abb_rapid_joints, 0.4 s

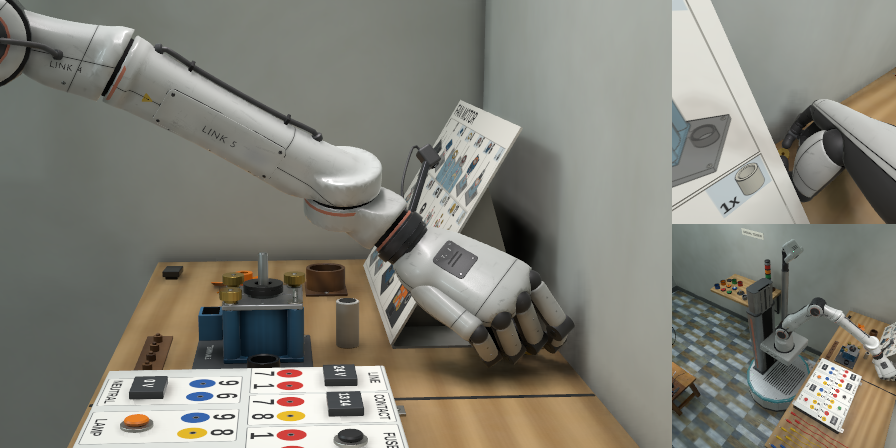R joints -14 31 89 -63 23 116, 856 161 14, 46 42 -78, 67 -74 0, 6, tips 24 47 154, 26 85 157, 9 62 91, -14 59 81, -31 59 73. Torso joints 302. Base. Camera 672 -1046 390, -4 98 -19, 100 4 0
MoveAbsJ [-13.7,31.0,88.5,-62.7,23.3,116.1], vmax, fine, tool0;
g_MoveTo 5.7;
Set_thumb [24.4,46.6,154.4];
Set_index [25.9,85.0,156.6];
Set_middle [9.1,62.2,90.7];
Set_ring [-14.3,58.7,80.7];
Set_little [-30.8,58.9,72.9];
Set_torso [302.4];
Set_base [0.0,0.0,0.0];

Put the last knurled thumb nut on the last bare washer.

MoveAbsJ [-11.4,25.7,94.6,-63.7,22.6,117.3], vmax, fine, tool0;
g_MoveTo 0.0;
Set_thumb [25.5,55.5,150.3];
Set_index [27.2,76.2,152.5];
Set_middle [9.1,64.2,88.7];
Set_ring [-14.8,60.0,80.2];
Set_little [-30.2,58.9,72.4];
